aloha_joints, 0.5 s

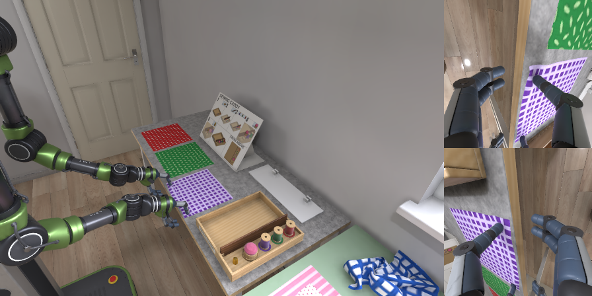R joints -26 -11 79 -93 -25 -78, 498 -107 -3, 52 0 -85, -85 1 -52, 46, tips 0 -33 146, 12 30 147, -12 30 146. L joints -26 -11 79 -93 -24 -78, 500 100 -3, 52 0 -86, 86 0 52, 46, tips 0 33 146, 12 -30 147, -12 -30 147. Torso joints 747. Base. Camera 275 -824 837, 42 72 -56, 86 -51 0
[-0.459, -0.186, 1.376, -1.615, -0.428, -1.366, 0.37, 0.000, 0.033, 0.146, 0.012, -0.030, 0.147, -0.012, -0.030, 0.147, -0.447, -0.195, 1.382, -1.619, -0.432, -1.360, 0.36, 0.000, -0.033, 0.146, 0.012, 0.030, 0.147, -0.012, 0.030, 0.146, 0.747, 0.000, 0.000, 0.000]

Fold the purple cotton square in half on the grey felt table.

[-0.494, -0.230, 1.411, -1.606, -0.459, -1.361, 0.25, 0.000, 0.030, 0.145, 0.012, -0.030, 0.147, -0.012, -0.030, 0.147, -0.477, -0.237, 1.417, -1.613, -0.458, -1.353, 0.33, 0.000, -0.029, 0.145, 0.012, 0.030, 0.146, -0.012, 0.030, 0.146, 0.747, 0.000, 0.000, 0.000]
